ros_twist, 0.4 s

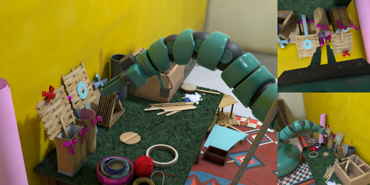R 637 102 192, 38 70 -61, -87 48 0, 18. Camera -193 364 659, 81 -34 -48, -38 -93 3

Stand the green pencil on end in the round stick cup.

finished: true
